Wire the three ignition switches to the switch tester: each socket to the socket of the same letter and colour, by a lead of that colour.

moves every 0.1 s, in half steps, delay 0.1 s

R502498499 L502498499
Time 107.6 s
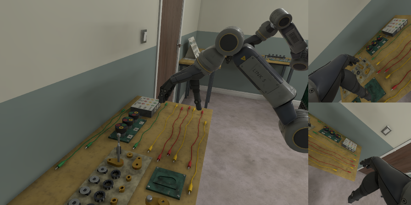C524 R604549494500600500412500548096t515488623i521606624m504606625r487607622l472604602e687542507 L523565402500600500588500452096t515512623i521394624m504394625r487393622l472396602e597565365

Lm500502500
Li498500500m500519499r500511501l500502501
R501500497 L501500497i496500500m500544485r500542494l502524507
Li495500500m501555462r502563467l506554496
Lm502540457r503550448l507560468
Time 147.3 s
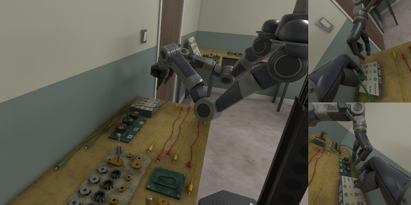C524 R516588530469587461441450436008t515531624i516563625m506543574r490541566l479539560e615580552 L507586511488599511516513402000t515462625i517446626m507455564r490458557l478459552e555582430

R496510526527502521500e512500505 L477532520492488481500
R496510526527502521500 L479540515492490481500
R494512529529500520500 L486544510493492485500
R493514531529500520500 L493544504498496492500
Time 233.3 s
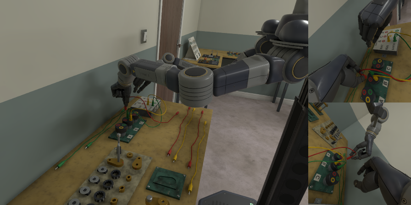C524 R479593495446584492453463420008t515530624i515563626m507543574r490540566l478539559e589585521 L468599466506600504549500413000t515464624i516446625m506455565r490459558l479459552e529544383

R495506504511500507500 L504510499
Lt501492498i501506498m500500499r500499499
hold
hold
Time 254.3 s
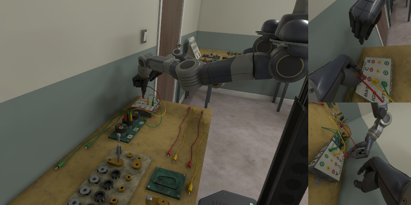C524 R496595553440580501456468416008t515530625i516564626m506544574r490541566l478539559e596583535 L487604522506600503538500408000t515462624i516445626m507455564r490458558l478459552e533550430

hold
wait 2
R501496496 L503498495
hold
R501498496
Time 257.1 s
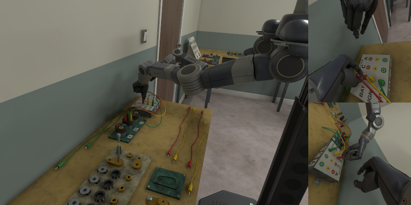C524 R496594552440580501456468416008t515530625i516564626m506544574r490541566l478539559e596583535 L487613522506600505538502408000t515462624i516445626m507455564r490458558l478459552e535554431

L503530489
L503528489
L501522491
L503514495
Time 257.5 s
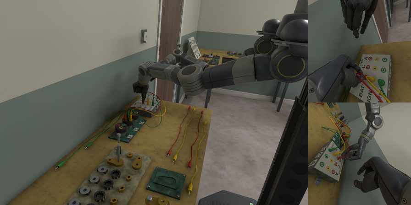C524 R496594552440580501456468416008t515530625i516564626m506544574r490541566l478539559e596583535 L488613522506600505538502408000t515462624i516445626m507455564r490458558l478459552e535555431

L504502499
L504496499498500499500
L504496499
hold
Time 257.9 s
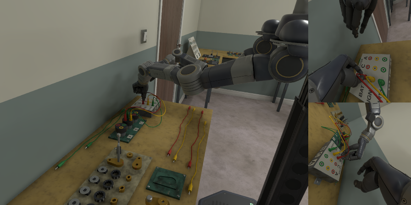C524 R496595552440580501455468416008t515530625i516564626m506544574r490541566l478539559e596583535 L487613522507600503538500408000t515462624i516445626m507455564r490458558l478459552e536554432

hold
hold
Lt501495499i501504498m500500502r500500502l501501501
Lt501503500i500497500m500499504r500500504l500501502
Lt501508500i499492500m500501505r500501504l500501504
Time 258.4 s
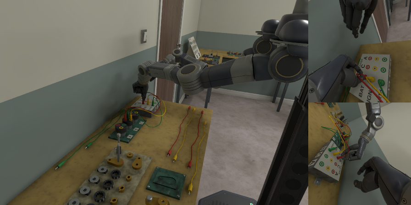C524 R496594552440580501455468416008t515530625i516564626m506544574r490541566l478539559e596583535 L488613522507600503538500408000t515463624i516444626m507455566r490458560l479459553e535554432

Lt500508500i498491500m500501504r501503504l500501503
Lt500506500i499494500m500500502r500502504
Lt500502500m500500502r500501503l500500502
Lm500500502
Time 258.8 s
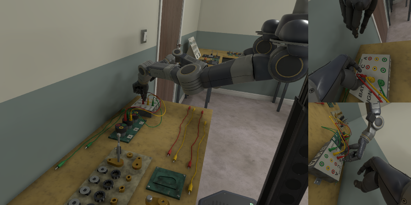C524 R496594552440580501455468416008t515530625i516564626m506544574r490541566l478539559e596583535 L488613522507600503538500408010t515470624i515436626m507456571r490461565l478460557e536554432

L499494496r500499501l500500502
R508494493 L488474489m499500502r500499501
R515490487e511506501 L480452481
R518488484 L484430474500498500500m500500502
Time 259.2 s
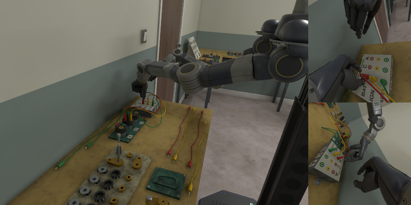C524 R497594551440580501455468416008t515530625i516564626m506544574r490541566l478539559e597584535 L485608521507600503538500408010t515470624i515436626m506456573r490460566l478460559e534552431

R519488482 L495418464500496500500e473470454
R523486478 L514438442501490502500l501501501e469486418
R525484478 L527466423501486502500
R525482478 L536488412498482501500
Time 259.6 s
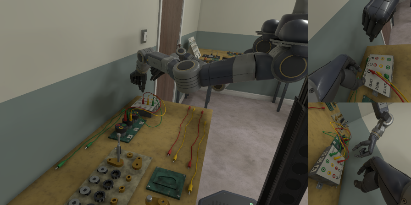C524 R502591547440580501455468416008t515530625i516564626m506544574r490541566l478539559e600587533 L486595509505600504545501411010t515470624i515436626m507456574r490460566l479461560e528549413

R528484477 L537500407498478501500
R530482476 L538506405498478501500
R530482476 L538510405498476501500e516520407
R530482476 L537510407498476501500e521518412
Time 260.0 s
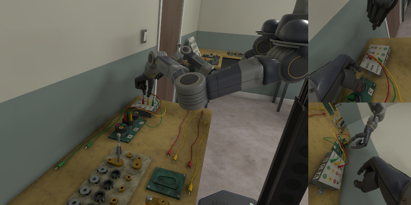C524 R507587543440580501455468416008t515530625i516564626m506544574r490541566l478539559e603589531 L493596491504600504557501418010t515470624i515436626m507456574r490460566l479461560e529553396

R530482476 L536510405498476501500e527520418
R528482477 L536510405498474501500e535522422
R528482475 L537510407498474501500e541522427
R530482474 L537512407498474501500e546522430
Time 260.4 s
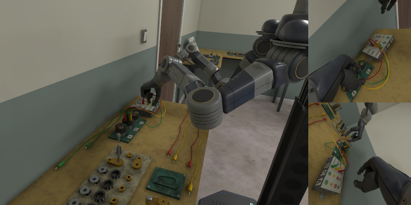C524 R513584538440580501455468416008t515530625i516564626m506544574r490541566l478539559e606592529 L501598470502600504572501431010t515470624i515436626m507456574r490460566l479461560e535557376

R530482476 L536512405498474501500
R529484479 L536510405496474501500
R527484479 L537510407496476501500
R526486482 L535512408498476501500e571514439
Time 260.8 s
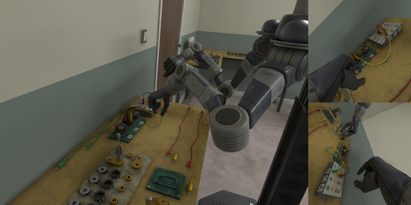C524 R520580532440580501455468416008t515530625i516564626m506544574r490541566l478539559e609595526 L510601447500600503586502449010t515470624i515436626m507456574r490460566l479461560e552564356

R524488482 L535514408498478501500e578510441
R521488485498502501500 L534524412496480501500e586514445
R519488486 L533538417496480501500e591514456
R517490488500500500500 L526550436498484501500e582514469
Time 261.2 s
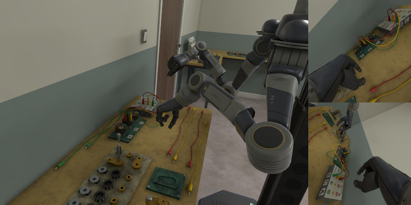C524 R525577528440580501455467417008t515530625i516564626m506544574r490541566l478539559e611596525 L517606427498600501593502464010t515470624i515436626m507456574r490460566l479461560e572567344

R515492489 L518558455500492500500e567512480
R514492492 L511556474500496500500e545510490
R510492493 L506546486
R507496496 L503528495
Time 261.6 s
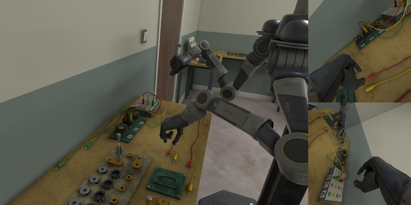C524 R527575526440580501455468417008t515530625i516564626m506544574r490541566l478539559e612596524 L519617420498600501595502468010t515470624i515436626m507456574r490460566l479461560e582569341

hold
L502500499
hold
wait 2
R502500501 L501498502
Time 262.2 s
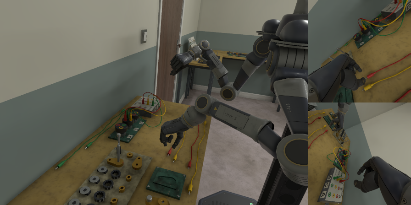C524 R528575526440580501455468417008t515530625i516564626m506544574r490541566l478539559e612596524 L519620420498600501595502468010t515470624i515436626m507456574r490460566l479461560e584570341

R503500503
hold
L502500501
R502498501
hold
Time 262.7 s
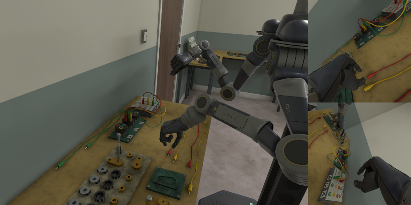C524 R528575526440580501455468417008t515530625i516564626m506544574r490541566l478539559e612596524 L519620420498600501595502468010t515470624i515436626m507456574r490460566l479461560e583570342

L502504501
L504522507498502501500
L505536509
L504538507
L503534503
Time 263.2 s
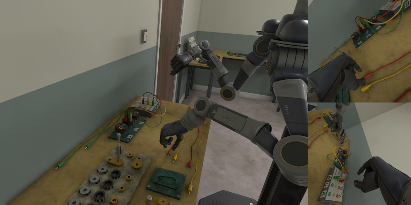C524 R528575527440580501455468417008t515530625i516564626m506544574r490541566l478539559e612596524 L520624422498600500594502467010t515470624i515436626m507456574r490460566l479461560e584572343

L502528501
L502518499
hold
L502504499499500498500
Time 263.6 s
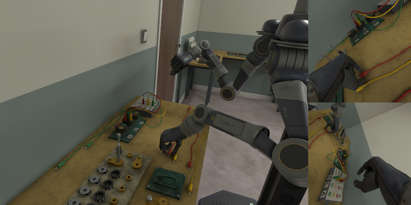C524 R528575527440580501455468417008t515530625i516564626m506544574r490541566l478539559e612596524 L520630422498600501594502467009t515470624i515436626m507456574r490460566l479461560e585574344

hold
hold
Lt500496500i500505500
hold
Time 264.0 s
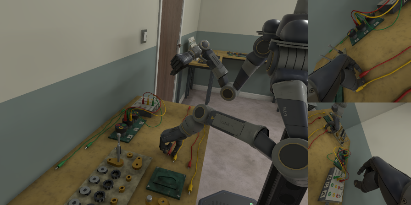C524 R528575527440580501455468417008t515530625i516564626m506544574r490541566l478539559e612596524 L520630422499600500594501467009t515470624i515436626m507456574r490460566l479461560e585574344

Lt500495500i500506500
Lt500495500i501507500
Lt500495500i501507500
Lt500495500i501508499
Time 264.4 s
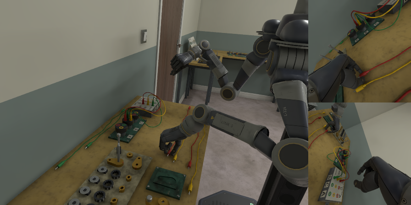C524 R528575527440580501455468417008t515530625i516564626m506544574r490541566l478539559e612596524 L519630422498600501594502467002t515466625i516441627m507456574r490460566l479461560e585574344

Lt500497499i501507498
Lt501493497i502511496m500500498r500500498l500499498
L504504499t502489495i503515494m500500497r500500497l501500497
Li502514495m500500497r500500497l501500497
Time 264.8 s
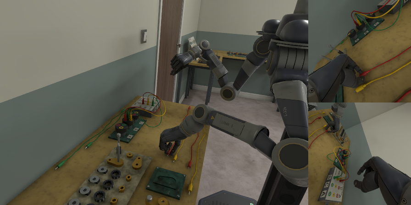C524 R528575527440580501455468417008t515530625i516564626m506544574r490541566l478539559e612596524 L519630422498600501594502467001t515465625i516443627m507456574r490460566l479461559e585574344

Lt501487496m500500497r500500497l501500497
L504502499m500500497r500500497
R501498498 L504492499
R496496493 L504472499m500500497r500500497l500500498
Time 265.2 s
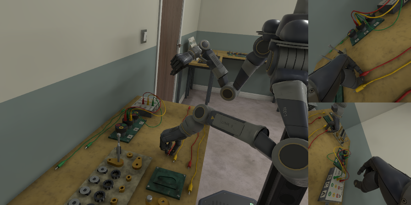C524 R528575527440580501455468417008t515530625i516564626m506544574r490541566l478539559e612596524 L520630422498600500594502467000t515465624i516444626m507456569r490460561l479461555e585574344

R492494486 L501444504500502500500
R488494483 L499424511504504499500m500500497r500499497l500500498
R485492479 L498416520511508497500
R482490476 L494424529519516494500t502488496m500500497r500499498l500499498
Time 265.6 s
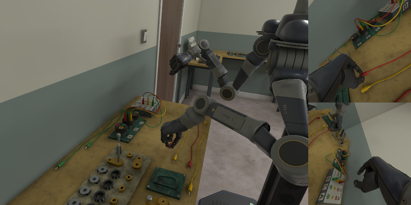C524 R525574523440580501455468417008t515530625i516564626m506544574r490541566l478539559e610596524 L519617424499600503594502465000t515465624i516444626m507456566r490459558l479460553e580570342

R481490472 L493436538525520492500e471462486
R478490469 L491448545529522491500
R475488466 L490458549531522491500m500499499r499499499l500499499
R474486464500500500500 L490468549531522493500
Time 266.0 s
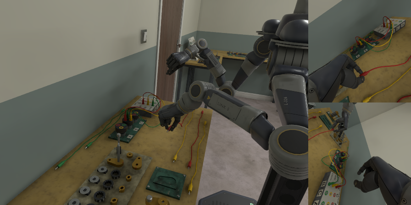C524 R520572517440580501455468417008t515530625i516564626m506544574r490541566l478539559e607594524 L518604433507597521587504451000t515465624i516444626m507456564r490459557l479459551e574563341

R474488464 L490474551529522493500
R474488464 L490478551529522491500
R476490463 L489480552531522491500
R476492463 L489482553531522493500
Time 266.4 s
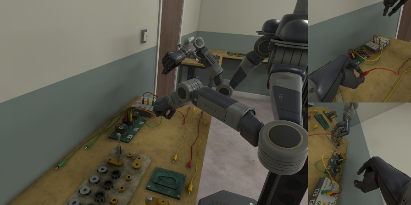C524 R514570509441580501455468417008t515530625i516564626m506544574r490541566l478539559e602592523 L515598445519590540578511439000t515465624i516444626m507455563r490458556l478459551e568564344

R476494461 L491484553529522493500
R478496461 L491484553529522491500
R482500462 L490484555529522491500
R487504464 L490484555529522491500
